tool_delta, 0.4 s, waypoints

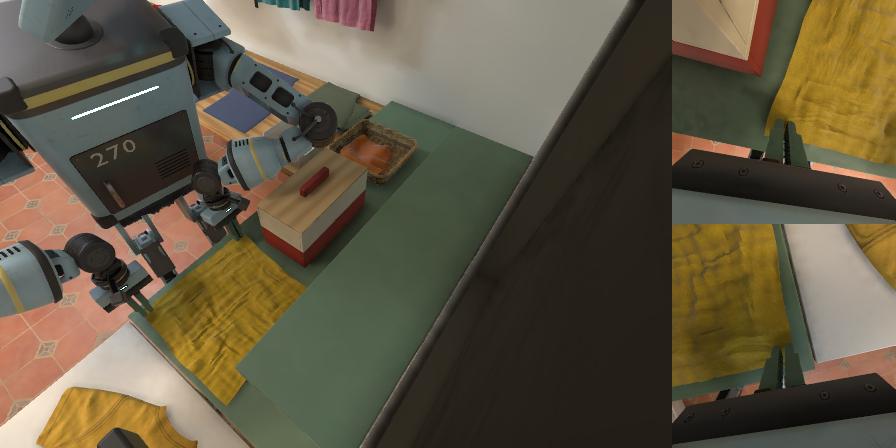R -462 784 362, 19 97 -15, -64 0 -77, 6. L -278 785 594, 19 97 -14, -58 -1 -81, 4. Base. Camera 817, 1 78 63, 100 -1 0

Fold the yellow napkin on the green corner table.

R525497480495492527517 L522526479505492472519 B500500500
